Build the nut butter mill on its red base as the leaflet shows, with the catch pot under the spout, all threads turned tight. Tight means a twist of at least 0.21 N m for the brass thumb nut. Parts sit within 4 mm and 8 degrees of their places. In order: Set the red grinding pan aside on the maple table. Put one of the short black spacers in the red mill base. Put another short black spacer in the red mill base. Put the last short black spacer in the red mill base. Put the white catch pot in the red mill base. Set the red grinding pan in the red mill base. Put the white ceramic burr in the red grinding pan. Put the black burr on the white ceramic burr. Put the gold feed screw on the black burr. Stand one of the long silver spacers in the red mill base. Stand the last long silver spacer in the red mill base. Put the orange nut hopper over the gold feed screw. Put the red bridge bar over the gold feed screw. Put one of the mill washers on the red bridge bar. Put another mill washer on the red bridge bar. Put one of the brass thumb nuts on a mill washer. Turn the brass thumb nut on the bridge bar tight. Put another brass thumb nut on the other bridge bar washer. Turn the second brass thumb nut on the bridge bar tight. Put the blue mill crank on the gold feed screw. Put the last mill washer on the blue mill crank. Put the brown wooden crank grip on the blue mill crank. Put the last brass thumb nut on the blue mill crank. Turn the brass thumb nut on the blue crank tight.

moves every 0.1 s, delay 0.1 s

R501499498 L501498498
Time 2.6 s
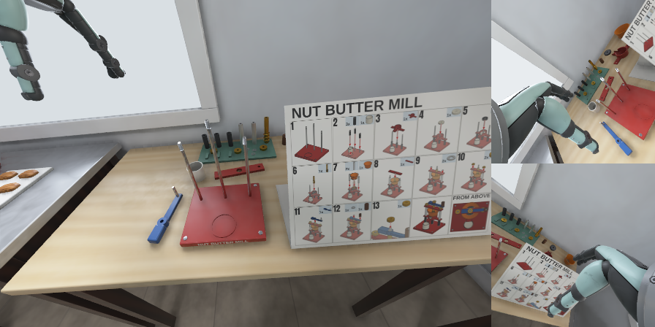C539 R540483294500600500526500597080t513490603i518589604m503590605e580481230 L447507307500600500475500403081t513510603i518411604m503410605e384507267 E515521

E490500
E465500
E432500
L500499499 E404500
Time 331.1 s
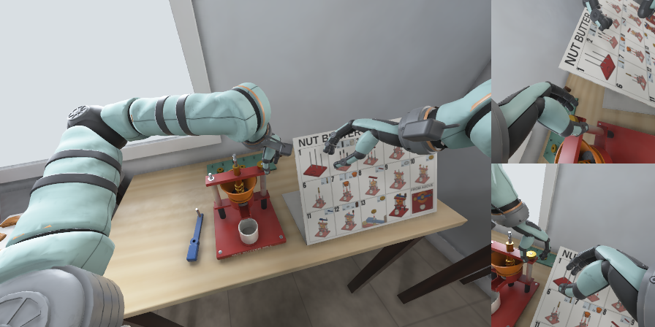C539 R538554319451586514497482598026t513520605i520559605m506559605e611539239 L507569337500600499452499412033t512484605i518438606m503438605e419532324 E528529

L470499504
L484499490
L510499480
L529498479
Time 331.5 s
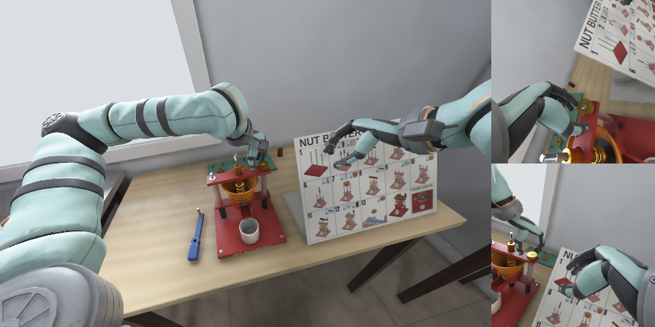C539 R539554319452586514497482598026t513520605i520559605m506559605e613539239 L500569337501600500452500412034t512484605i518437606m503438605e416531322 E528529

L529499492
L516498508
L491497517
L470498518
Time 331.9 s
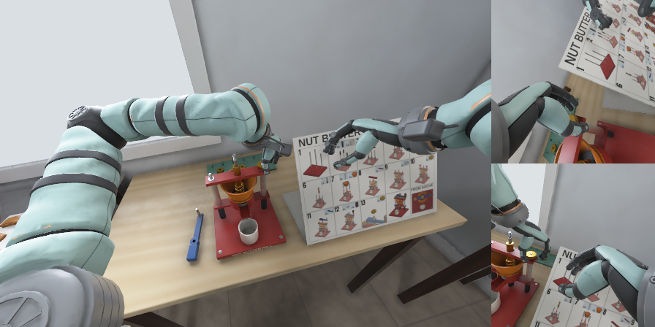C539 R538554319451586514497482598026t513520605i520559605m506559605e611539239 L508569336500600499452499412033t512484605i518438606m503437605e422531325 E528529

L470499504
L484500489
L510500480
L530498480
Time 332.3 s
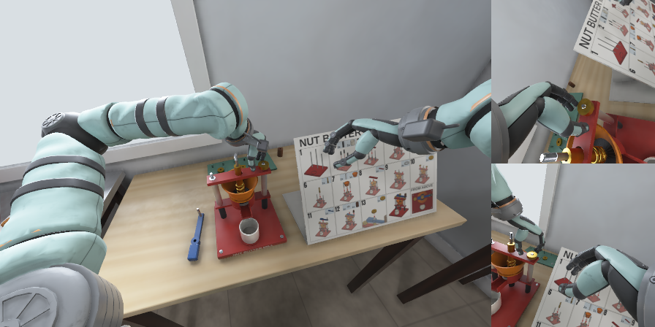C539 R539554319452586514497482598026t513520605i520559605m506559605e613539239 L499569338501600500452500412034t513484605i518438606m503438605e413532321 E528529

L530498492
L516498508
L490498517
L470498517
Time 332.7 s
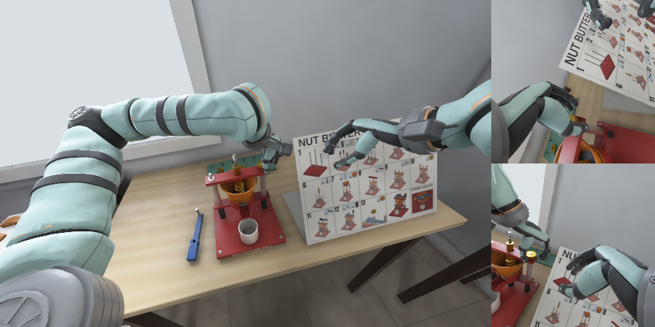C539 R538554319451586514497482598026t513520605i520559605m506559605e611539239 L508569336500600499452499412033t512484605i518438606m503438605e422531325 E528529

L470499504
L482499491t492496499
L509499481
L529499480
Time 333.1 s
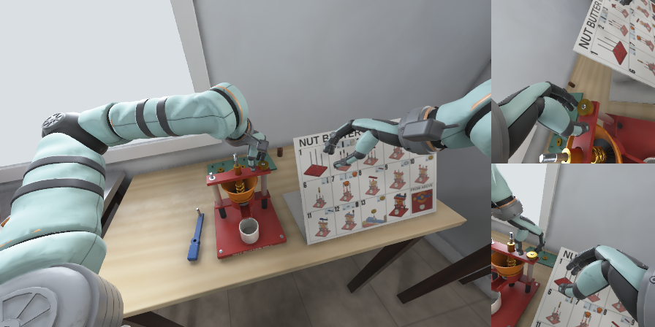C539 R539554319452586514497482598026t513520605i520559605m506559605e613539239 L499569338500600500452500412033t513484605i518438606m503438605e413532321 E528529

L530499492
L517498507
L490497517
L470498518
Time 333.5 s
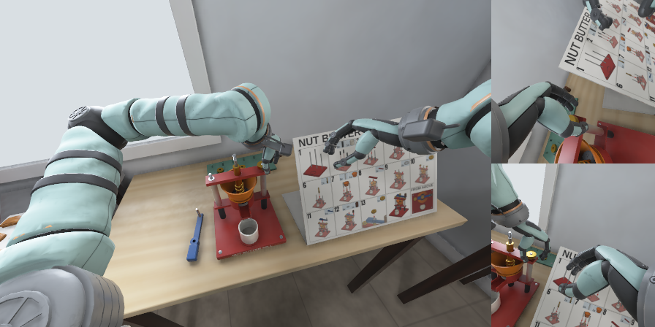C539 R538554319451586514497482598026t513520605i520559605m506559605e611539239 L508569336500600499452499412033t513483604i518438606m503438605e422531325 E528529

L470499504
L483499490t493495500
L510499480t498498500
L530499480
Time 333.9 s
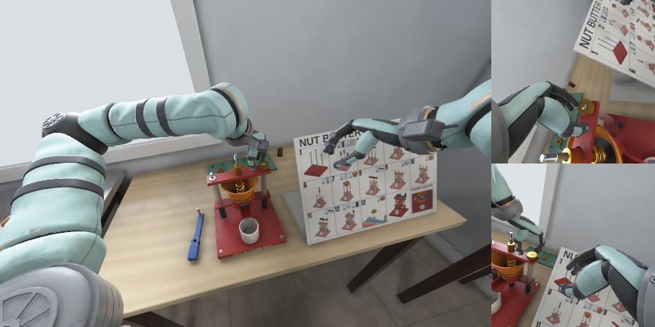C539 R539554319452586514497482598026t513520605i520559605m506559605e613539239 L499569338500600500452500412033t513484604i518438606m503438605e413532321 E528529

L530499492t501500500
L516498508
L490498517
L471498517
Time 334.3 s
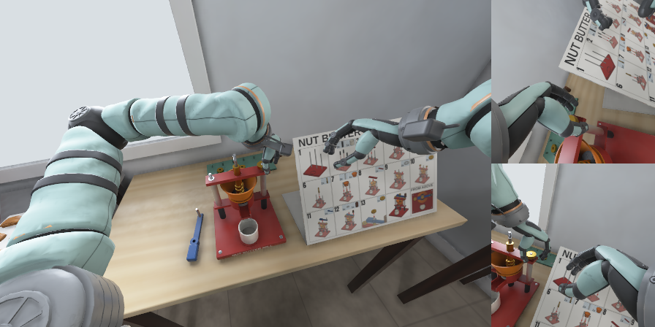C539 R538554319451586514497482598026t513520605i520559605m506559605e611539239 L508569336500600499452499412033t513483604i518438606m503438605e422531325 E528529

L481499504
L499500492t493495500
L507500490t497497500
Lt499499500
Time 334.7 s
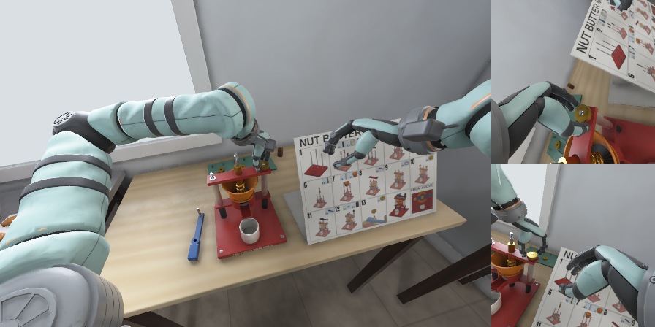C539 R539554319452586514497482598026t513520605i520559605m506559605e613539239 L503569337500600500452500412033t513484605i518438606m503438605e418532323 E528529

hold
hold
hold
hold
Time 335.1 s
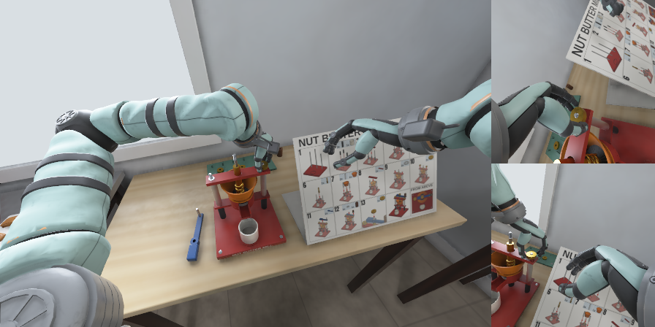C539 R539554319451586514497482598026t513520605i520559605m506559605e612539239 L503569337500600500452500412033t512483605i518438606m503438605e417532323 E528529

Lt501497500i500504500m500503500
Lt501495500i500506500m500505500
Lt500495500i500506500m500505500
Lt500500499i500506500m500505500
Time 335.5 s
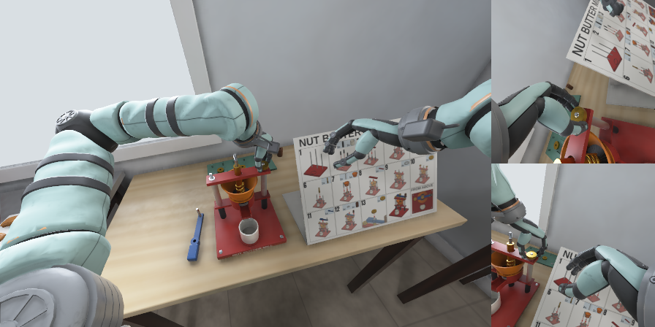C539 R539554319451586514497482598026t513520605i520559605m506559605e612539239 L503569337500600499452499412027t513481605i518442606m503441605e417532323 E528529

Lt500501500m500505500
Li500501500m500505500
Lt500498500i500503499m500501500
Lt501485496i499511496m500503498
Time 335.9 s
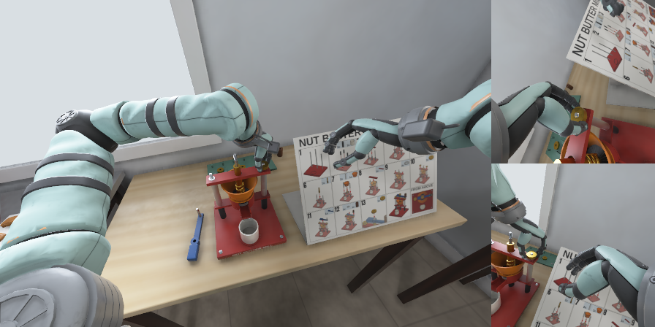C539 R539554319451586514497482598026t513520605i520559605m506559605e612539239 L503569337500600499452500412025t512483605i518444606m503446606e417532323 E528529

Lt503475492i499517494m500506497
Lt503475492i499517494m500508497
Lt503475492i499518494m501508497
Li499519493
Lt503474491
Li500520493m500508497
Lt503473490
L500498499500502500500t503472489i499521492m500509496
L500498498500510500500t503470488i498522491
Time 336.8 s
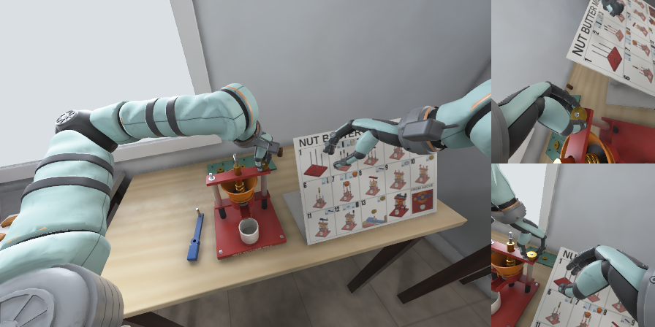C539 R539554319451586514497482598026t513520605i520559605m506559605e612539239 L503569337500600500452500412021t512479604i519446606m503447605e417532323 E528529

L501498498500519500500t504467486i498524489m501510496
L501498498500524500500
L500498498500524500500i494520491
L500498498500524500500i496522490
